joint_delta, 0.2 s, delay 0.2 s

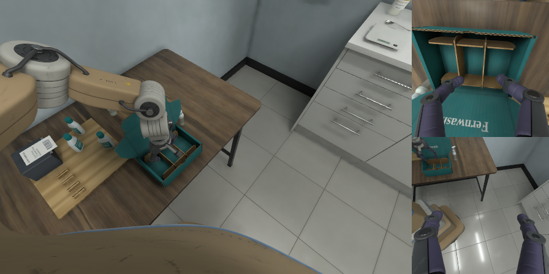R joints 44 130 -60 140 -20 21 168, 271 -391 413, 52 44 -73, 69 -72 6, 126, tips 0 -74 146, 0 74 147. L joints 75 21 -114 90 -65 -26 135, 383 232 107, 17 14 -98, -90 41 -10, 56, tips 0 37 146, 0 -36 147. Torso joints 635. Base. Head 12 57. Camera 83 11 731, 53 11 -84, 20 -98 0

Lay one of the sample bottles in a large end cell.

R500499499498500501498500 L465792531763666484543482t500490499i500510499 B500500500
